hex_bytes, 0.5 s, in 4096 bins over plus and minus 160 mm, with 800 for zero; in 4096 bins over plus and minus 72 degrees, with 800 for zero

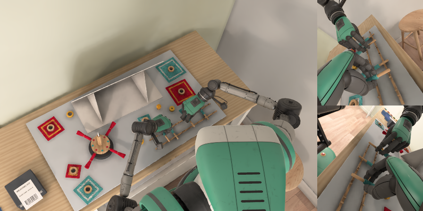R 260 1404 695, -9 99 -7, -82 -11 -56, 8, tips 15 36 125, 24 58 126, 6 59 125, -10 40 60, -21 40 54. L 138 1393 612, 9 99 7, -80 12 -59, 8, tips 14 -33 124, 24 -55 126, 6 -56 125, -10 -40 60, -21 -40 55. Base. Camera 2261, 7 88 47, 100 -8 0

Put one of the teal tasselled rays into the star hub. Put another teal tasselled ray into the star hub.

724B7C75387A83EAA0FFF8008008008008008008008008007FB80A7EF7FA8097F3850D9560E8237B4629FFF8008008008008008008008008008027F57D47F67F87DD800800800
